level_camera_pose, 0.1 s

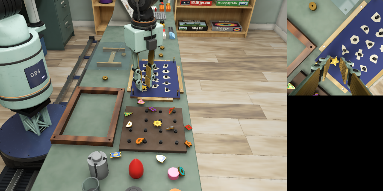R 1 545 825, 0 100 0, 84 0 54, 34. Base. Camera 589, 0 60 80, 100 0 0
R500636456500600500584500554034 B500500500

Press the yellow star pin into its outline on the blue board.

R500637456500600500584500554043
